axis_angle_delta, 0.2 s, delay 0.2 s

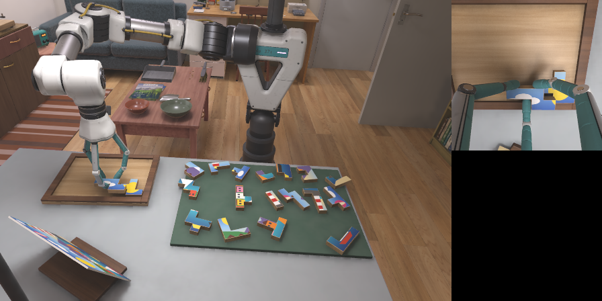R 543 -387 47, 0 0 -100, 32 95 0, 28, tips 0 -20 199, 17 9 199, -19 11 200. Base. Camera 1127 24 615, -81 -13 -58, -18 98 4

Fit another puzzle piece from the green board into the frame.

position: 0.0 -0.2 -0.9; rotation: 0.11 0.11 0.99 0.5; gripper: 1.3; thumb: 0.0 0.1 0.0; index: -0.2 0.1 0.0; middle: 0.3 -0.2 -0.1
base: 0.0 0.0 0.0
